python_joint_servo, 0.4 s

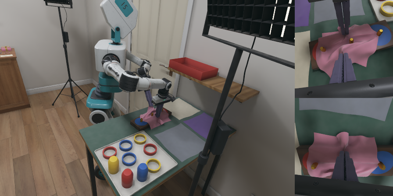R joints 103 71 -118 114 -85 72 101, 376 -319 57, -6 12 -99, -88 -48 0, 2. L joints 64 -4 -87 104 42 -76 45, 338 -219 81, 27 -50 -82, -88 -48 0, 2. Torso joints 335. Base. Camera 153 -1280 723, 13 87 -48, 99 -10 8
right.servo_j([1.793, 1.247, -2.053, 1.995, -1.482, 1.261, 1.769])
right.gripper.move(0.002)
left.servo_j([1.118, -0.070, -1.512, 1.821, 0.729, -1.323, 0.778])
left.gripper.move(0.002)
torso.move(0.335)
base.move(0.000, 0.000, 0.000)

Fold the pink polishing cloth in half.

right.servo_j([1.736, 1.270, -2.018, 1.831, -1.232, 1.271, 1.518])
right.gripper.move(0.000)
left.servo_j([1.120, -0.111, -1.497, 1.688, 0.725, -1.237, 0.710])
left.gripper.move(0.000)
